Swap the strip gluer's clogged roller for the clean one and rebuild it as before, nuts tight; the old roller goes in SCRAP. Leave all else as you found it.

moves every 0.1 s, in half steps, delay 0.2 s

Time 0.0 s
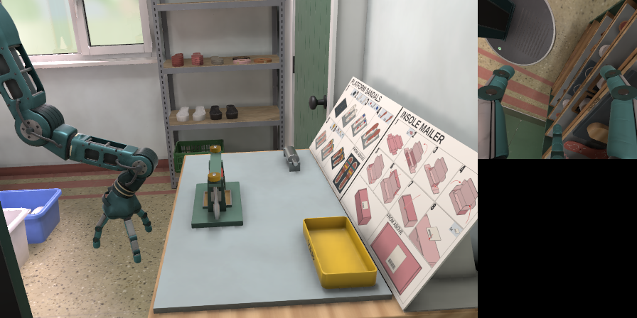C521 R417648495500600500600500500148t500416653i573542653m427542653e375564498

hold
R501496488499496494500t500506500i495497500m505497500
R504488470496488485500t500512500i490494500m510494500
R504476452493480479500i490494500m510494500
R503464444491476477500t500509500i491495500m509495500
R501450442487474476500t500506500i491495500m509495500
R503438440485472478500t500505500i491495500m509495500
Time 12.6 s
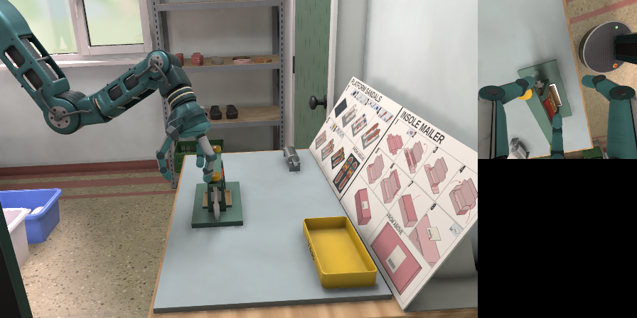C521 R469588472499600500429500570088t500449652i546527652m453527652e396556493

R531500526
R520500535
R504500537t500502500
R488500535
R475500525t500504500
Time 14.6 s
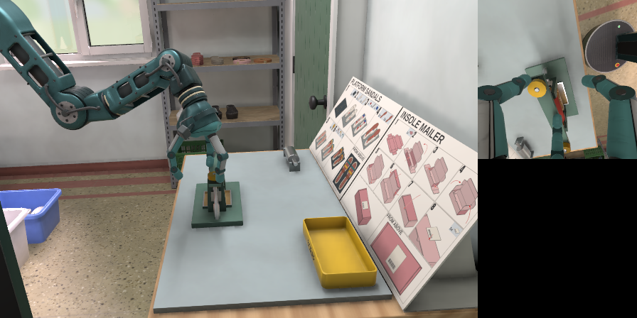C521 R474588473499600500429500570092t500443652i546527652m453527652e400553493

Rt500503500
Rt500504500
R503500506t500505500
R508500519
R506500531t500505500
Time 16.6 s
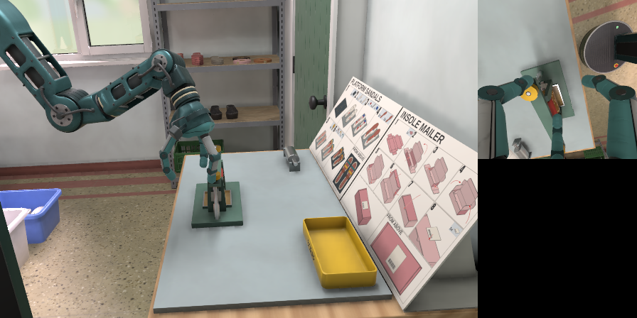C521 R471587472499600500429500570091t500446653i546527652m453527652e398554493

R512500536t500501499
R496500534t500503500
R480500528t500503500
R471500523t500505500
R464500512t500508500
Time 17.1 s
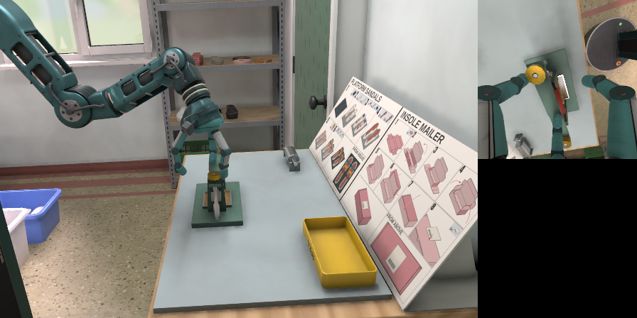C521 R475587479500600499428500570094t500440652i546527652m453527652e401553496

R458500497t500509500
R458500479
R468500464t500504500
R489498460t500499500
R506502465t500497500
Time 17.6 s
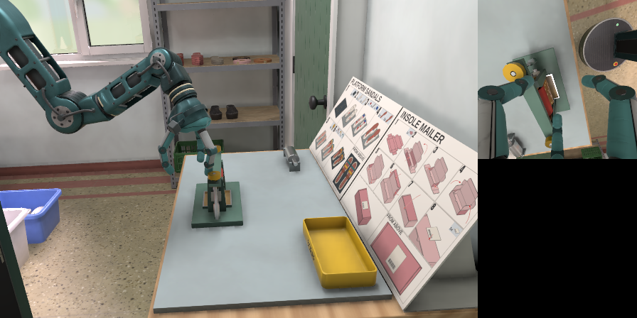C521 R467587480500600499428501569089t500449652i546527652m453527652e395556497

R521502474
R530500484t500496500
R535500494t500495500
R536500504t500495500
R534500518t500496500
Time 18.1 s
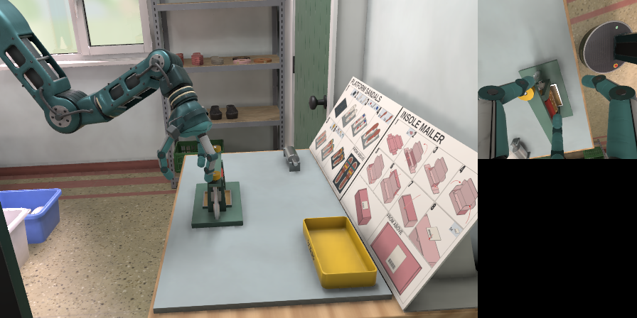C521 R469587472499600499429500570089t500449652i546527652m453527652e396555493

R526500531
R513498538
R496498536t500502500
R482500530t500504500
R471500521t500505501
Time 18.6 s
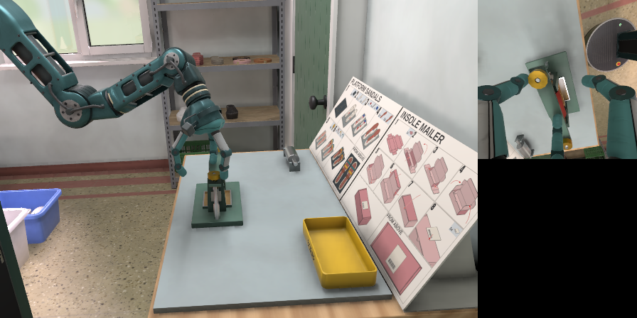C521 R476587477500600500429500570094t500442652i546527652m453527652e401552495

R464500512t500507501
R458500497t500508500
R458502479t500507500
R468502464
R486498468t500499500
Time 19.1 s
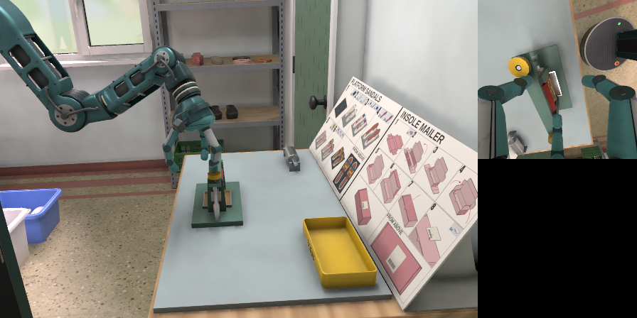C521 R469587482500600499427501569090t500448653i546527652m453527652e396556497

Rt500497500
R502502498
hold
hold
R507498489
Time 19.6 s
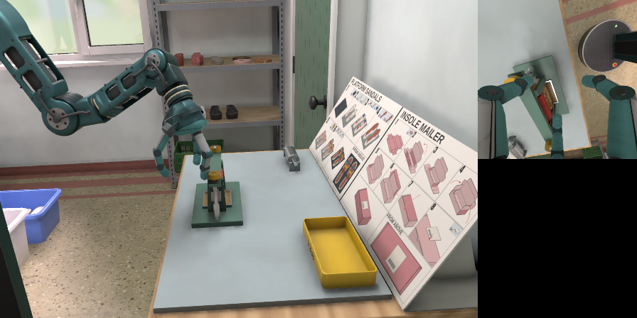C521 R466587476500600500429500570090t500447653i546527652m453527652e393557495

R517498476t500499500
R526500473t500497500
R534500482t500494500
R539500497t500493500
R539500513t500494500
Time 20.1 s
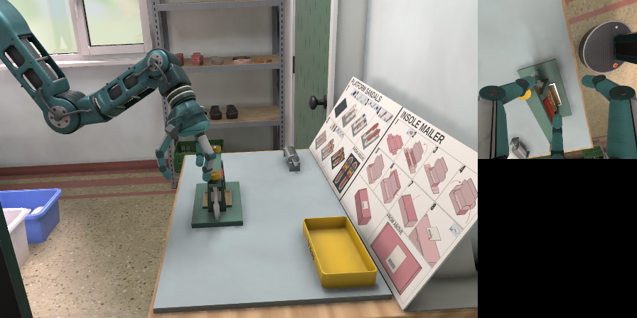C521 R469587472499600500429500570088t500450652i546527652m453527652e396556494

R529500526t500497500
R516500532
R500500532t500501500
R488500531t500503500
R477500525t500504500
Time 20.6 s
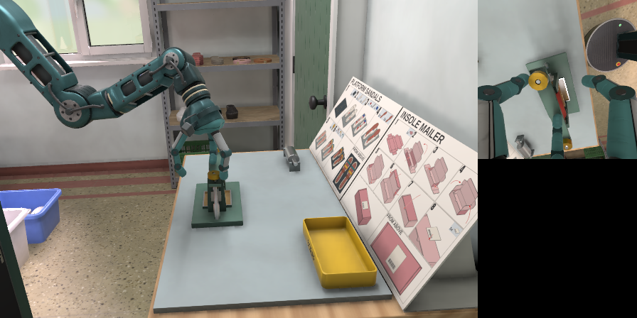C521 R476587477500600500428500570094t500441652i546527652m453527652e401552494

R468500518t500507500
R459500505t500509500
R457500491t500509500
R461500471
R481500461t500501500
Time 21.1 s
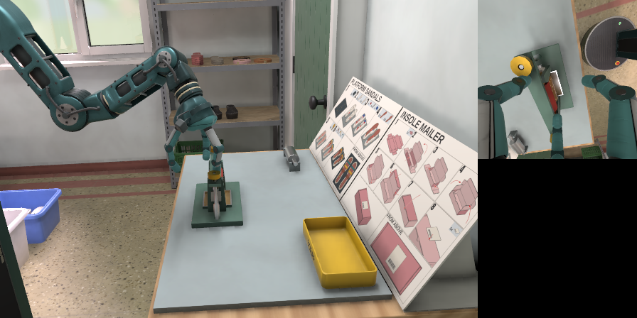C521 R470587482500600499427501569091t500446652i546527652m453527652e397555497

R499500462t500498500
R516502468t500497500
R527500479
R530500488
R532498500t500498500
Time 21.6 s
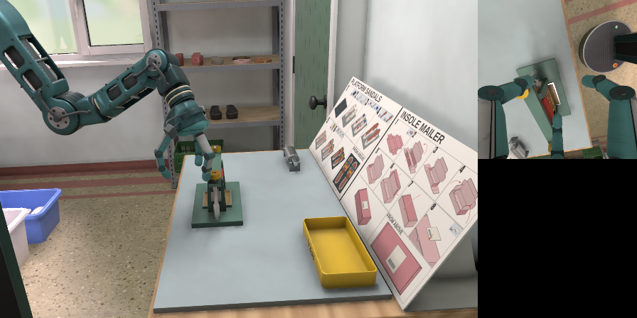C521 R468587473500600500429500570090t500448652i546527652m453527652e395556494

R533500512
R525500525
R516500532
R502500534t500503500
R488500533t500504500
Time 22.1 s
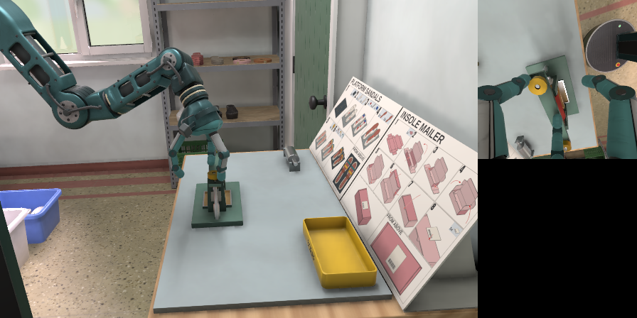C521 R475587475500600500429500570093t500443652i546527652m453527652e401553494

R475500525t500505500
R466500516
R462500501t500503500
R463500489
R473500474
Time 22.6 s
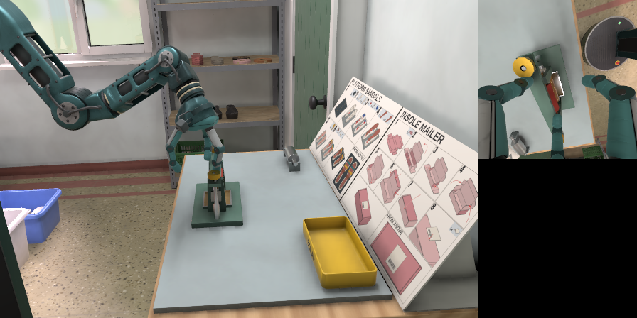C521 R471587482500600500428500569089t500448652i546527652m453527652e398554497

R486500468t500498500
R500500466
R512500469t500497500
R525500477t500496500
R532500484
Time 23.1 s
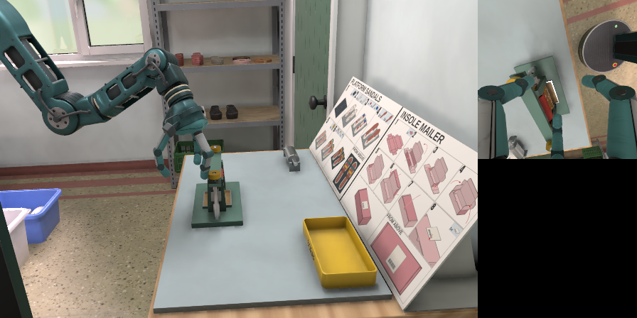C521 R467587475500600500429500570089t500449652i546527652m453527652e394557495

R539500497t500496500
R538500505
R524500505t500499501
R510498501t500501500
Rt500502500
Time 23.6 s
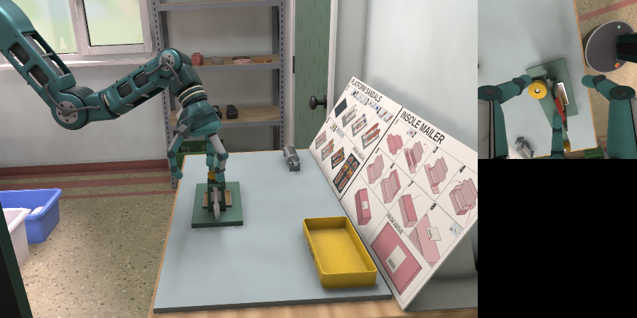C521 R475587472499600500429500570092t500444652i546527652m453527652e400553493

hold
hold
hold
R506500497500498500500t500503500i497499500m502499500
R509500491500496500500t500508500i493496500m507496500
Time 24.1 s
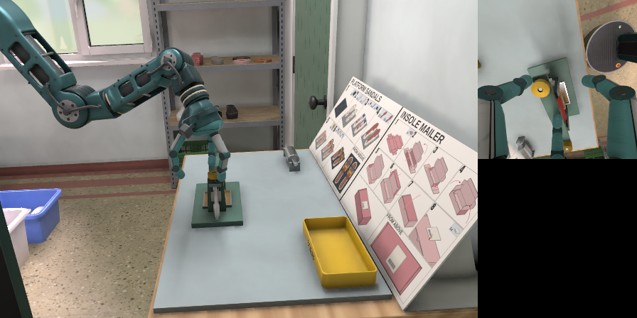C521 R475587472500600500428500570091t500446652i546527652m453527652e401552493

R512498487500496500500t500512500i489494500m510494500
R512500485500496500500t500512500i490494500m510494500
R514500486500494500500t500512500i490494500m510494500
R512500487500494500500t500512500i490494500m510494500
R511498489500496500500t500512500i490494500m511494500
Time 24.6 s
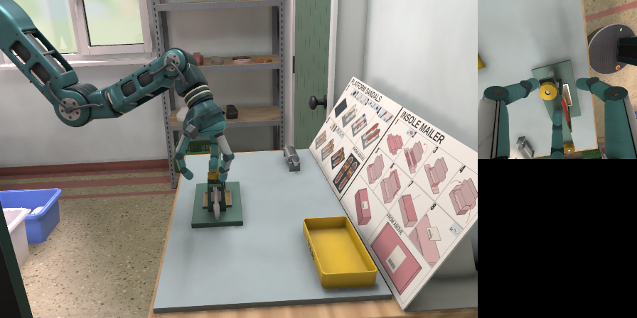C521 R478587470500600500426500567068t500458652i536521652m463521653e403551492

R511498489500496500500t500501500i499499500m502499500
Rt500511497i486492495m515491495
R502500496t500502500i498499500m502499500
Rt500508498i491495497m510494497
Rt500521491i476486487m525486486
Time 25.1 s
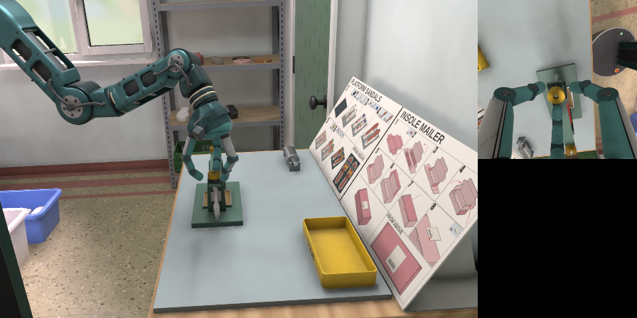C521 R480587467499600500424500565038t500472651i524514651m476514651e405549490

Rt500503499i497498499m504498499
Rt500494503i506504504m493504504
Rt500496503i505503504m496502503
Rt500503500i496498500m505497499
Rt500511496i487492494m514492494
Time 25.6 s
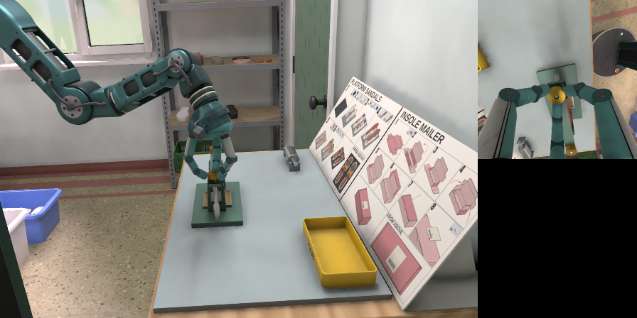C521 R481587467499600500424500565031t500475652i520512651m479512651e405549490

Rt500502500i500500501m501500500
Ri502501501m499501501
Rt500504499i496498499m505497498
Rt500510496i488493494m512493494
Rt500508497i490494496m510494496
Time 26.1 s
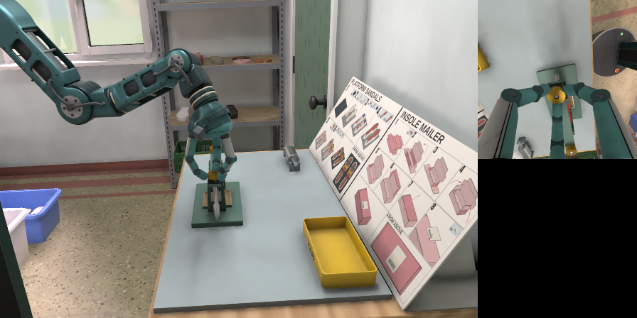C521 R481587467499600500424500565028t500477652i519511652m481511652e405549490

Rt500508497i491495496m510494496
R500496500
R500492500
R500488500
R500486500
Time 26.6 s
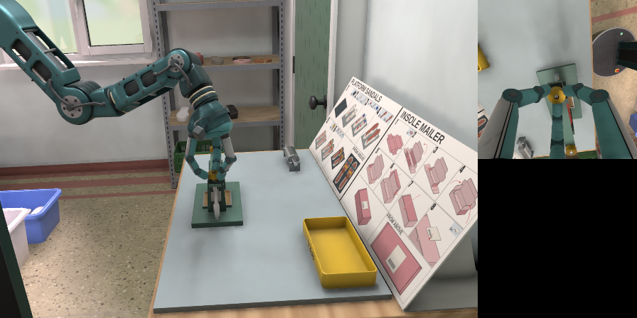C521 R481586467499600500424500565024t500479652i517510651m482510652e406549490

R500482500
R500478500i491495496m511493495
R500484500t500509497i489494495m513493494
Rt500510496i487493494m514492493
Rt500511495i487493493m515491492
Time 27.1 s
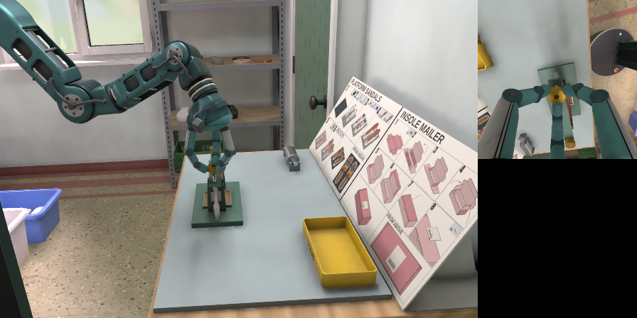C521 R481582467500600500424500565024t500479652i517510651m482510652e407548490

hold
R500496502i487493493
R505480509
R509464521
R520464551
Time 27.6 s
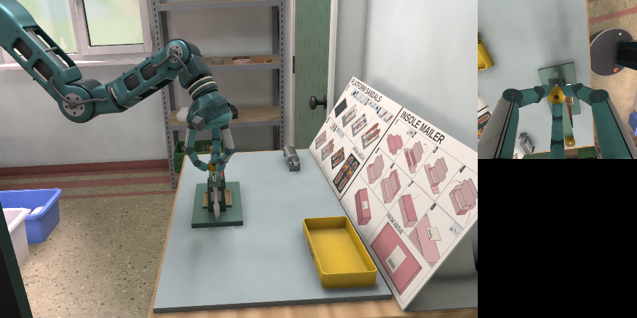C521 R481581467499600500424500565023t500479652i516509651m483510652e407548490

R530472580
R530484600
R523494608
R511506608
R501510607
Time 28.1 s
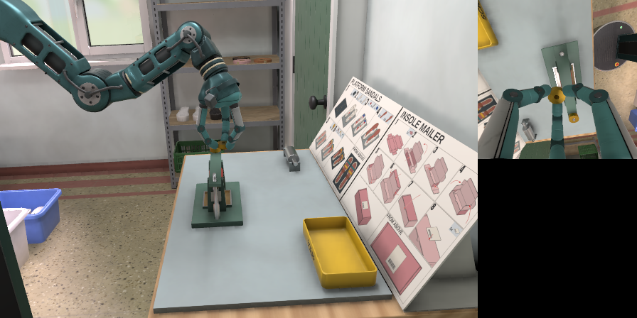C521 R487574485499600500424500565023t500479652i516509651m483510652e413544497

R489518605
R481524602
R472532599
R464536596
R457546587
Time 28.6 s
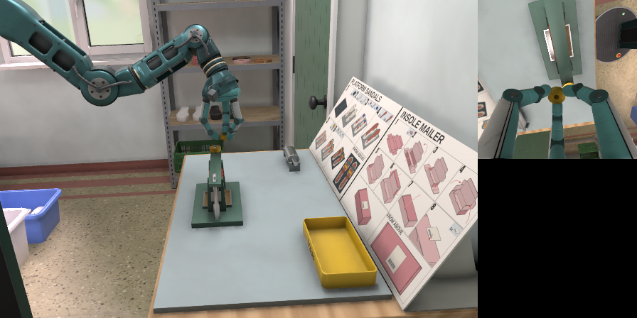C521 R485579513499600499424500565023t500479652i516509651m483510652e412544510

R452552581
R449564570
R450572560
R458584547
R465590536
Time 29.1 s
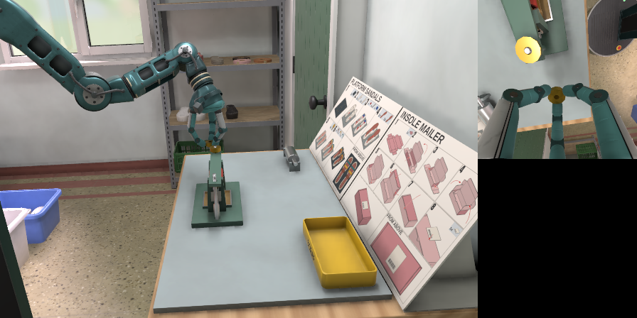C521 R473593534500600499424500565023t500479652i516509651m483510652e402549519

R475584521
R487570508
R496550501
R498532500
R500514500
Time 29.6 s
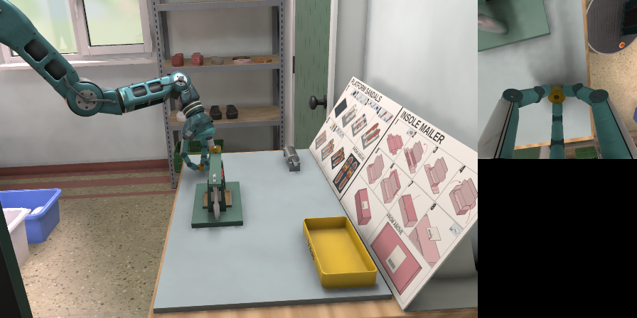C521 R466614541499600499424500565023t500479652i516509651m483510652e395553521

Ri487494494m515490492
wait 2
Rt500505498i493497497m508495496
R500502500500498500500t500499500i499500500m501500500
Ri501500500m499500500
R500502500500500500500t500499500i501501500m499501500
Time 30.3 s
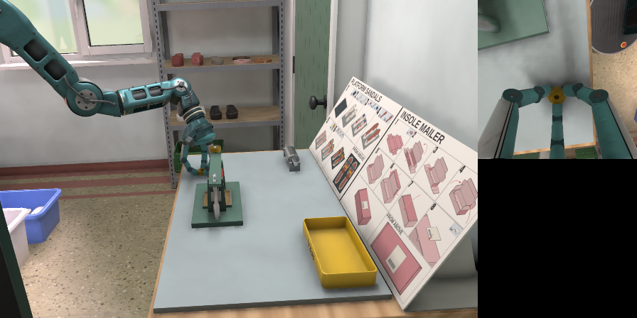C521 R466616541500600500424500565023t500479651i516510651m483510651e395553521

Rt500498500i502501500m498501500
R500498500t500497500i502501500m498501500
R500482500t500490500i509505500m491505500
R499460496500502500500i509505501
R488444480500510500500t500494501m493504501
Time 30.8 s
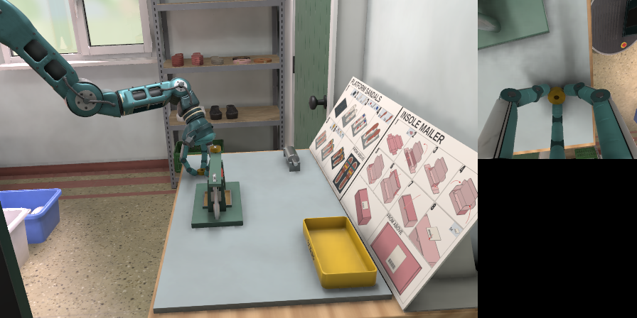C521 R466616541500600500424500565029t500476652i519511651m480511652e395553521

R479438461500520500500
R474434446500530500500
R479430441500536502500
R491432444500538502500
R506436448498538502500
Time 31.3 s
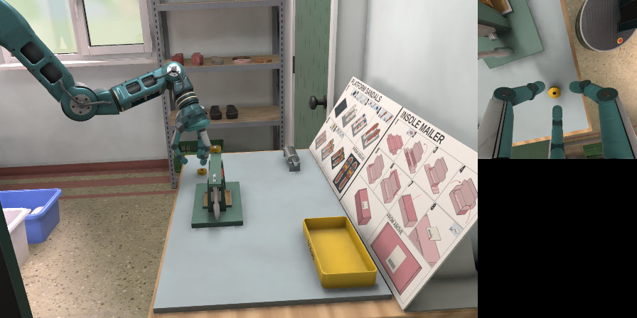C521 R463602534500600500433500574047t500468653i527516652m472516653e392555518

R522440452498538502500
R538442456500538500500
R554448458500538500500
R563454460498538500500
R563468465498532502500
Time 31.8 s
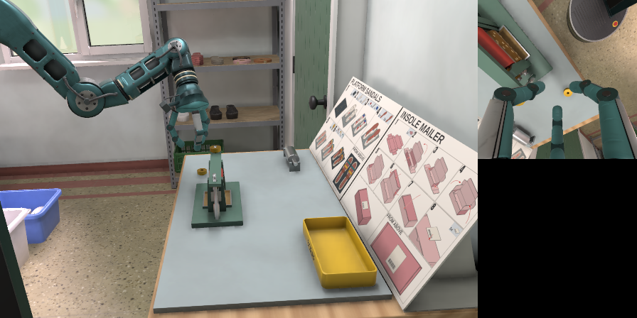C521 R465586521500600500461500592048t500468653i527516652m472516653e400551516

R556484475500524500500
R534504488500512500500
R511514495
R500512500
hold
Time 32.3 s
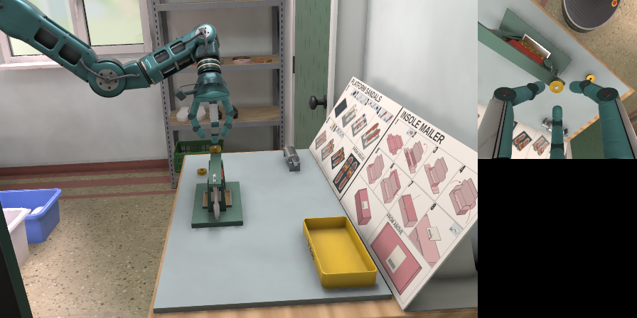C521 R479579513499600500485500599048t500468653i527516652m472516653e415539515

hold
R500500500
R500502500500502500500t500501500m501500500
R500506500500512500500t500506498i493496498m507496498
R500512502500522498500t500502500i499499500m502499500
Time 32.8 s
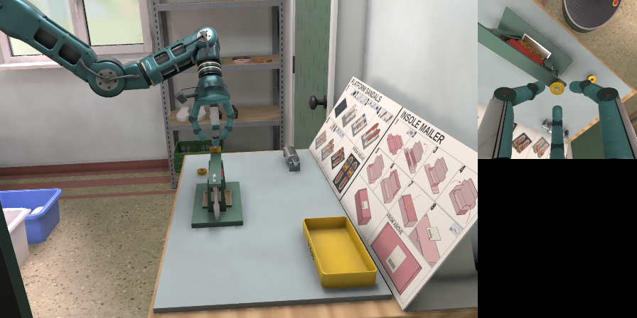C521 R479581513499600500485500599048t500468653i527516652m472516653e415539515

R500520502500524498500t500507498i491495497m509495497
R502524500500522500500t500498501i502501501m498501501
R502524500500516500500
R500522500500512500500
R498514500
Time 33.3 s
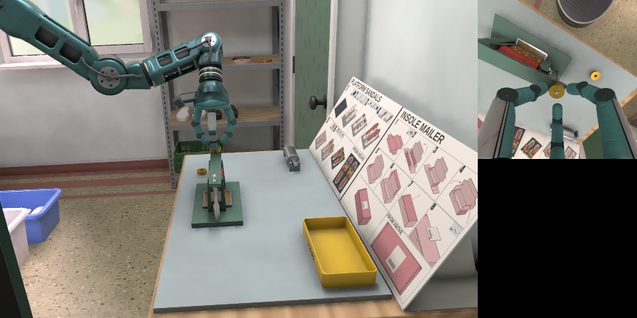C521 R479585513500600500501500600035t500473651i522513651m478513651e417538515

hold
R500500500
hold
Rt500503500i498499500m503498500
Rt500505500i496498500m505497500
Rt500505500
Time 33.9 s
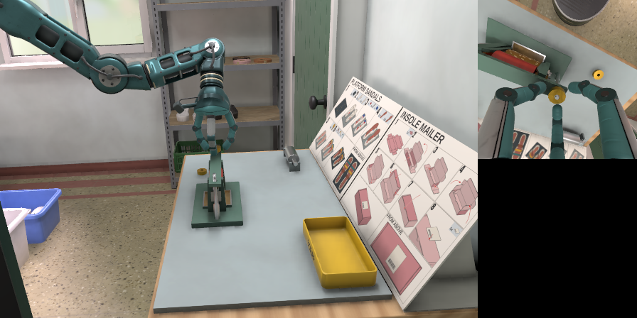C521 R479588513500600500507500600043t500470653i526515652m474515653e417537515

Rt500505500i496498500m505497500
Rt500505500i496498500m505497500
Rt500505500i496498500m505497500
Rt500505500i496498500m505497500
Rt500500499i496498500m501499500
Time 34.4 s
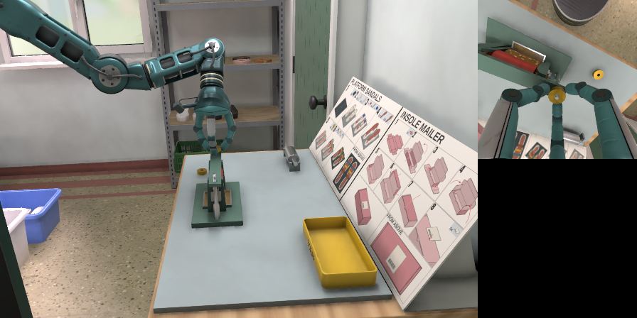C521 R479588513500600500506500600029t500477653i521512652m481511653e417537515

Rt500500499i496498500
Rt500508497i492496497m510494496
R500500500500492500500t500522490i478487486m525485484
R502500500500458500500t500527487i472484480m532481478
R500500500502422500500t500525487m531482478
R500500502500400500500t500527484i470482477m534480474
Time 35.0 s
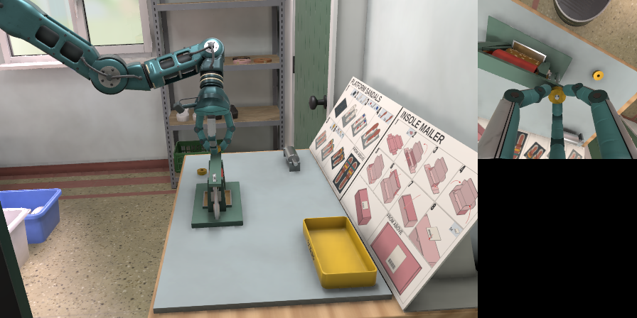C521 R479588513500600500501500600023t500480652i517510652m483510653e417538515

R496500501500394500500t500529482i465480472m535479471
R496498501500392500500t500531480i461478467m537478467
R496498500500392500500
R496498500500394500500m537479468
R496498498500402498500i462478468
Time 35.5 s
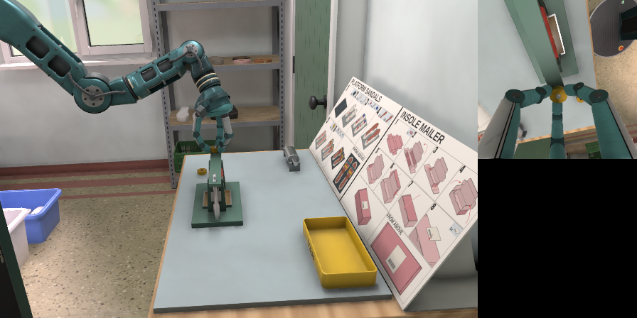C521 R480588513499600500424499565021t500482652i518510652m485509652e406548511

R496498498500436498500
hold
hold
hold
Rt500516492i478487487m521488487
